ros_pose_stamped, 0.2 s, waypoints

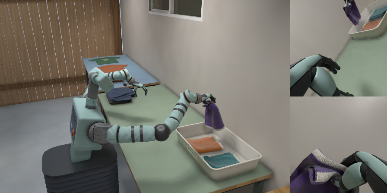R 800 -211 301, 59 0 -81, 81 0 59, 8, tips 13 33 103, 16 53 105, 4 52 106. L 505 261 242, 13 -5 -99, -93 34 -14, 61, tips 13 -3 104, 17 -76 105, 3 -76 105. Base. Camera -72 -1348 939, 33 86 -38, 93 -36 -3
right_pose: {position: {x: 0.8005, y: -0.2105, z: 0.3007}, orientation: {x: 0.672, y: 0.673, z: 0.218, w: 0.220}}
right_gripper: {position: 0.0077}
right_thumb: {thumb_x: 0.0126, thumb_y: 0.0326, thumb_z: 0.1034}
right_index: {index_x: 0.0162, index_y: 0.0535, index_z: 0.1054}
right_middle: {middle_x: 0.0039, middle_y: 0.0524, middle_z: 0.1056}
left_pose: {position: {x: 0.5050, y: 0.2605, z: 0.2417}, orientation: {x: -0.571, y: 0.818, z: -0.057, w: 0.040}}
left_gripper: {position: 0.0607}
left_thumb: {thumb_x: 0.0126, thumb_y: -0.0027, thumb_z: 0.1043}
left_index: {index_x: 0.0174, index_y: -0.0763, index_z: 0.1048}
left_middle: {middle_x: 0.0032, middle_y: -0.0756, middle_z: 0.1053}
base: {forward: 0.0000, left: 0.0000, turn_left: 0.000}

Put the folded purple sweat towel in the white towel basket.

right_pose: {position: {x: 0.8113, y: -0.2089, z: 0.2882}, orientation: {x: 0.672, y: 0.672, z: 0.220, w: 0.221}}
right_gripper: {position: 0.0000}
right_thumb: {thumb_x: 0.0168, thumb_y: 0.0598, thumb_z: 0.0890}
right_index: {index_x: 0.0166, index_y: 0.0336, index_z: 0.0972}
right_middle: {middle_x: 0.0041, middle_y: 0.0409, middle_z: 0.1002}
left_pose: {position: {x: 0.5049, y: 0.2605, z: 0.2417}, orientation: {x: -0.571, y: 0.818, z: -0.058, w: 0.040}}
left_gripper: {position: 0.0605}
left_thumb: {thumb_x: 0.0126, thumb_y: -0.0030, thumb_z: 0.1043}
left_index: {index_x: 0.0179, index_y: -0.0771, index_z: 0.1047}
left_middle: {middle_x: 0.0031, middle_y: -0.0761, middle_z: 0.1046}
base: {forward: 0.0000, left: 0.0001, turn_left: 0.000}
